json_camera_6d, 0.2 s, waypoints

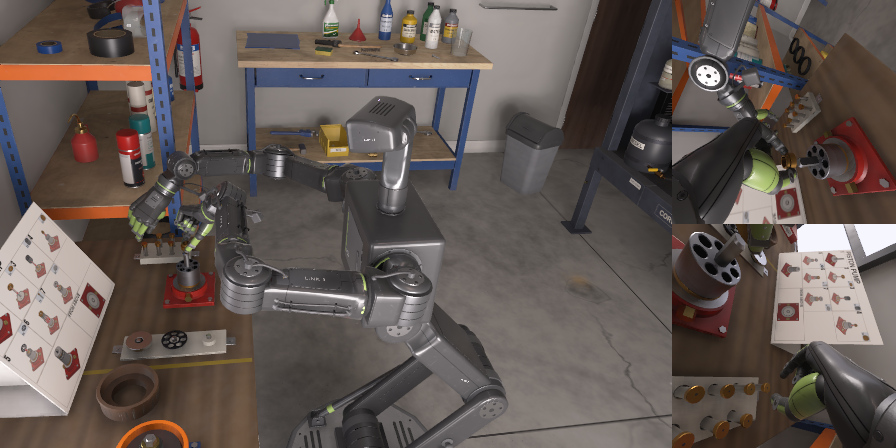R -532 27 1551, -44 65 62, -39 49 -78, 14, tips 15 26 124, 16 67 125, 6 44 75, -10 40 66, -22 39 60. L -380 50 1425, -52 81 27, 41 51 -75, 11, tips 15 -30 125, 15 -67 126, 7 -45 64, -10 -43 57, -22 -42 52. Base. Camera 992, 6 -84 -54
{"right": {"position": [-0.532, 0.027, 1.551], "rotation": [0.810, 0.585, -0.042, -0.391, 0.486, -0.781], "gripper": 0.014, "thumb": [0.015, 0.026, 0.124], "index": [0.016, 0.067, 0.125], "middle": [0.006, 0.044, 0.075], "ring": [-0.010, 0.040, 0.066], "little": [-0.022, 0.039, 0.060]}, "left": {"position": [-0.380, 0.050, 1.425], "rotation": [0.748, 0.282, 0.601, 0.413, 0.512, -0.754], "gripper": 0.011, "thumb": [0.015, -0.030, 0.125], "index": [0.015, -0.067, 0.126], "middle": [0.007, -0.045, 0.064], "ring": [-0.010, -0.043, 0.057], "little": [-0.022, -0.042, 0.052]}, "base": [0.000, 0.000, 0.000]}

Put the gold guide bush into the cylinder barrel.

{"right": {"position": [-0.537, 0.028, 1.557], "rotation": [0.813, 0.582, 0.009, -0.346, 0.495, -0.797], "gripper": 0.014, "thumb": [0.015, 0.026, 0.125], "index": [0.015, 0.068, 0.125], "middle": [0.006, 0.044, 0.074], "ring": [-0.010, 0.040, 0.066], "little": [-0.021, 0.039, 0.060]}, "left": {"position": [-0.380, 0.050, 1.425], "rotation": [0.744, 0.286, 0.604, 0.414, 0.512, -0.753], "gripper": 0.000, "thumb": [0.016, -0.036, 0.123], "index": [0.015, -0.060, 0.125], "middle": [0.007, -0.044, 0.066], "ring": [-0.010, -0.042, 0.059], "little": [-0.021, -0.040, 0.053]}, "base": [0.000, 0.000, -0.001]}
